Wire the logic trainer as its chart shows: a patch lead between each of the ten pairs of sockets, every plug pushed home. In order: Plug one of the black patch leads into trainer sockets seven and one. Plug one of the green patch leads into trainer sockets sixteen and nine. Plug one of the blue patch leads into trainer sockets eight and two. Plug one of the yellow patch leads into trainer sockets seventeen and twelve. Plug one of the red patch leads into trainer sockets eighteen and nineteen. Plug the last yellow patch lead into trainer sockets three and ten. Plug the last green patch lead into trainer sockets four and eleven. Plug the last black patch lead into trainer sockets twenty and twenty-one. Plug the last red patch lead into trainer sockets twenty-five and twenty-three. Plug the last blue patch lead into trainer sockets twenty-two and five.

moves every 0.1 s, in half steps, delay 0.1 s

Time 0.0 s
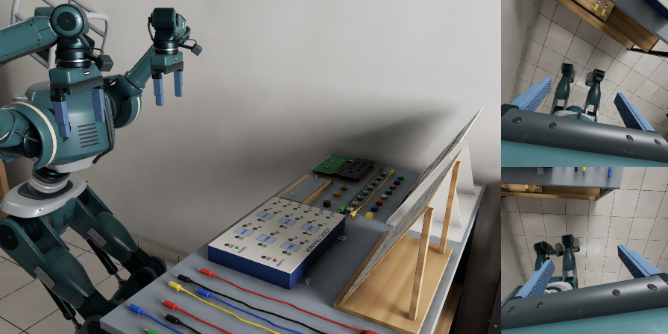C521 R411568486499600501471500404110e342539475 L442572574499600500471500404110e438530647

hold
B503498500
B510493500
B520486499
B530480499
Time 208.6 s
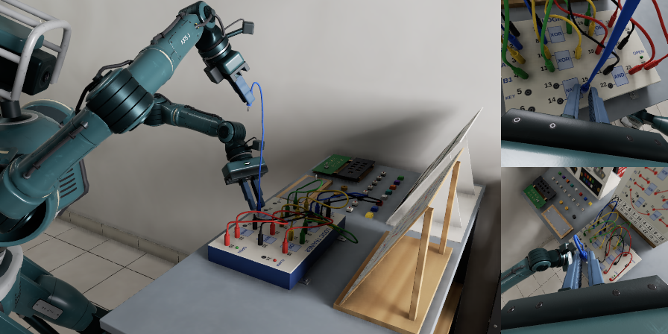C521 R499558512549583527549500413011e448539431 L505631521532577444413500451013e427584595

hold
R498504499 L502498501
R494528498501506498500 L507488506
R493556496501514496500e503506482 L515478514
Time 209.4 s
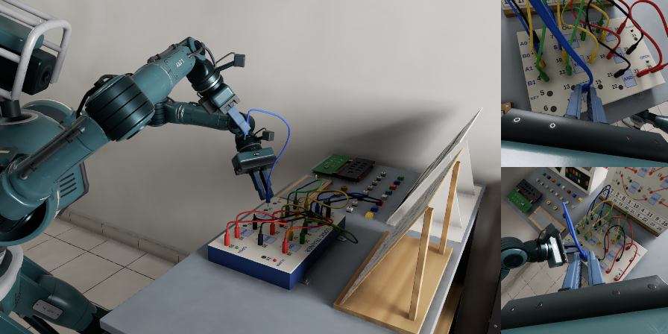C521 R497578511556580520533500406011e449541427 L512626527531577444413500451011e428584593

R493606496502528494500 L549500544502498501500
R495606495502528494500e515516529 L542506536
R497606495502528492500e517518537 L529510524
R499604496502528492500e521526545 L516512517500500500500
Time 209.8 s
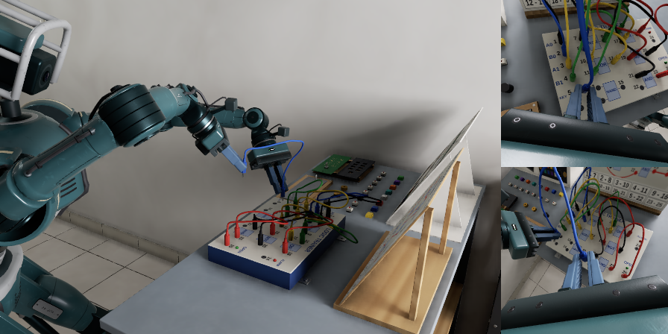C521 R495602509563577507512500401011e452545430 L522626536531577445413500451011e432586586

R503600497502524494500e522532543 L508508508
R505592497499520496500e522538543
R503574497499514498500e518534534
R502552499501508498500e511524521
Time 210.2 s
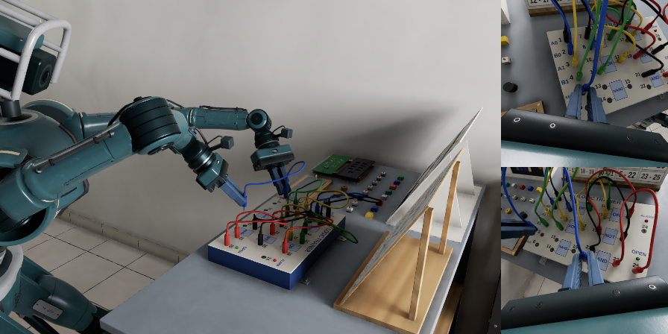C521 R496623508567574496495499400011e457552440 L524628537531577444413500451011e434587583

R502528501
hold
hold
hold
hold
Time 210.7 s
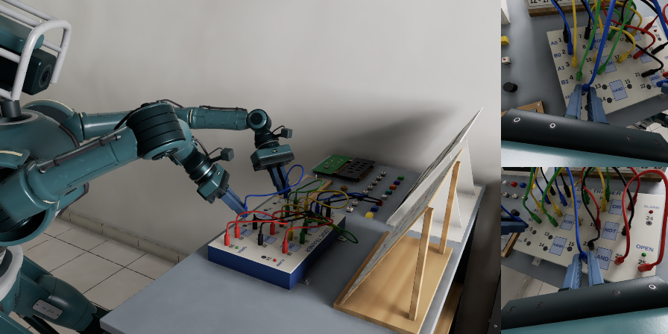C521 R496629508567574495493500400011e459556443 L524628537531577444413500451011e434587583

R502504499 L500506500
R502510499500502500500 L498510499
R500514500 L499514498
R500514500 L500514500
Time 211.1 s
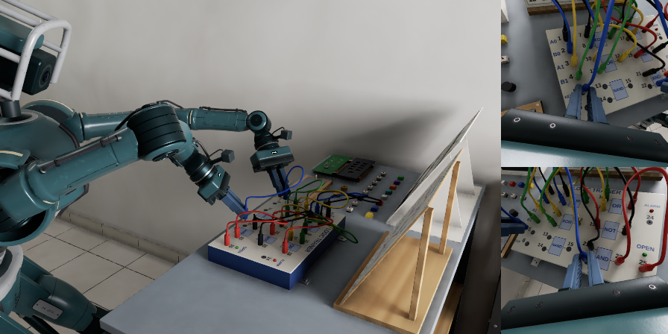C521 R496630508567574495492500400011e459556443 L524629537531577444413500451011e433588584

R500516500 L500514500
R500516500 L500514500
R500510500 L500512500
hold
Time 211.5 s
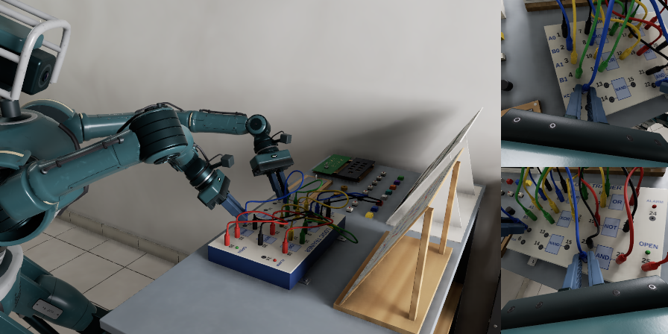C521 R496633508568573494492500400011e460558444 L523632537532577444413500451011e433589584

hold
R500512500500498500500 L502514501
R500522500 L500524500
R502528501500500500500 L501532498500500500500
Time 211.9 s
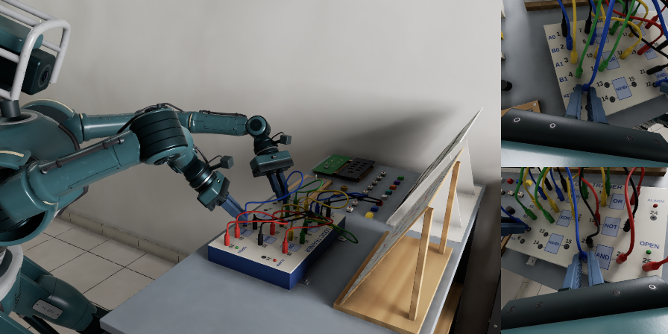C521 R496634508568573495493500400011e460559444 L523633537532577444413500451011e433590584

R502532501500500500500 L501536498e498510499
R502532501 L502536499
hold
hold
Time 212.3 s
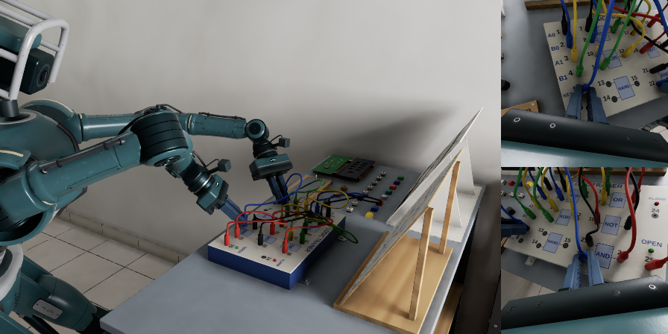C521 R496635508571570495492500400011e461560445 L523634537533575443413501450011e433591584

R502516499500500508500 L501516498
R502506499 L501506498
R502500499e497492495 L501502498
R502496499 L501498498
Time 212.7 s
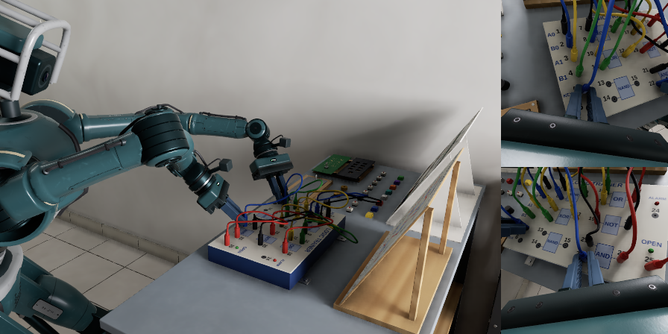C521 R496635508569572495492500400011e460560445 L524634537532576444413500451011e433590584

L500496500502500501500
hold
R501496498500500500500
hold
R501496498500500500511 L500496500500500500511
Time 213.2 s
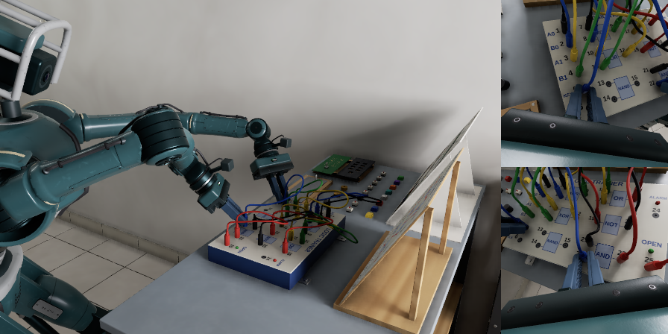C521 R496635508568573495492500400011e460559445 L524634537531577445413500451011e433590584

hold
R500498500
hold
R498498501 L499500502
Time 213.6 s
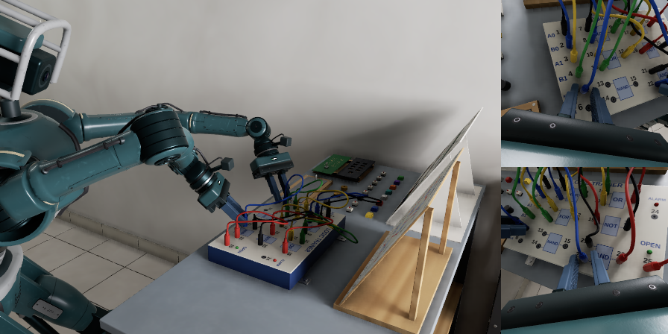C521 R496634508568573495492500400022e460559444 L524633537531577445413500451022e433589584

R487488501 L496488509
R477474502 L489472520
R466458504 L484456529
R458446504 L481444532
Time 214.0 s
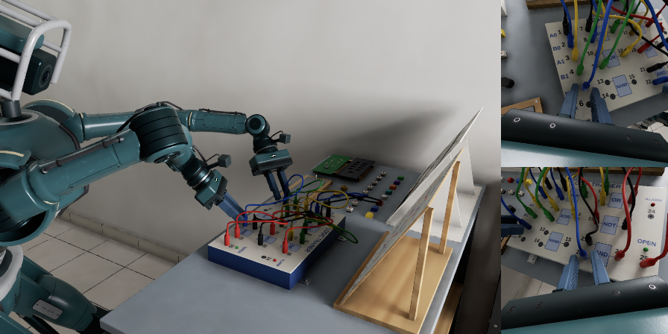C521 R494631508568573495492500400022e459557444 L522631539531577445413500451022e432588586

R453436504e478456496 L480434536e480464530
R453430504e474454497 L480426538e480460528
R453428504e476458496 L478424536e481464524
R458432504e477462494 L481430532e483468518
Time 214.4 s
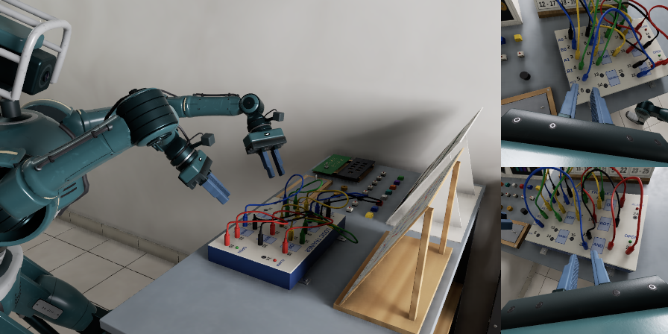C521 R484618509568573495493500400022e455548443 L518616547532577445413500451022e428581593

R466442504 L485440527e484470512
R475454502 L488452522
R487474501 L495474513
L499492504
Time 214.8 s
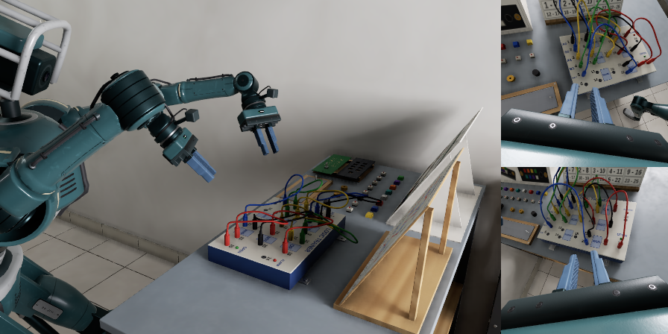C521 R476604510568573495492500400022e450541442 L514603553532577445413500451022e425574596

hold
R500500500
hold
hold
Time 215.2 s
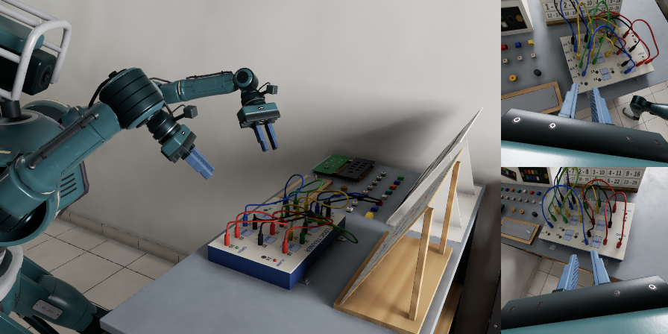C521 R476603510568573495492500400022e450541442 L514602554531577445413500451022e425574596

hold
hold
hold
hold
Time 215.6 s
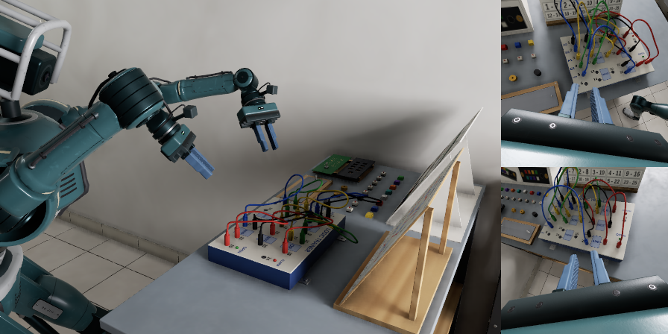C521 R476603510568573495492500400022e450541442 L514602554531577445413500451022e425574596

hold
hold
hold
hold
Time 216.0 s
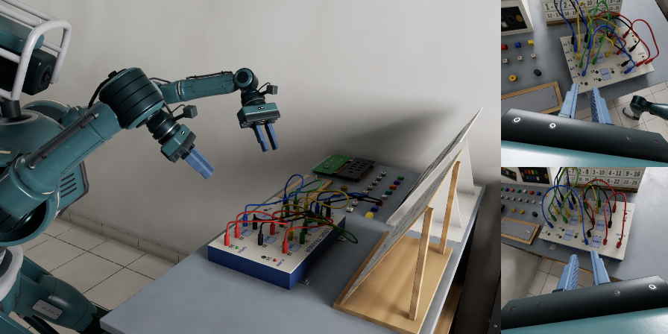C521 R476603510568573495492500400022e450541442 L514602554531577445413500451022e425574596

done
